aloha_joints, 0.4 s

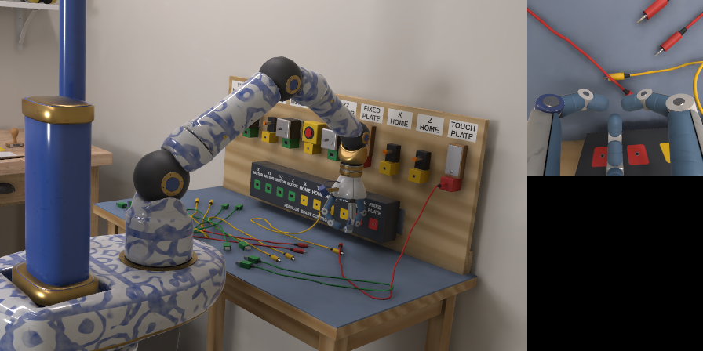R joints 10 47 13 77 -11 57 -51, 620 -20 63, 0 0 -100, 57 82 0, 18, tips 0 -17 133, 15 8 133, -15 8 133. Torso joints 577. Base. Camera -678 -1105 582, 66 72 -23, 75 -66 7
[0.172, 0.825, 0.220, 1.337, -0.186, 1.000, -0.882, 0.12, 0.000, -0.017, 0.133, 0.015, 0.008, 0.133, -0.015, 0.008, 0.133, 0.577, 0.000, 0.000, 0.000]

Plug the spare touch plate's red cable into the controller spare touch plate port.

[0.182, 0.800, 0.168, 1.489, -0.152, 0.866, -0.729, 0.13, 0.000, -0.016, 0.132, 0.015, 0.008, 0.132, -0.015, 0.008, 0.133, 0.577, 0.000, 0.000, 0.000]
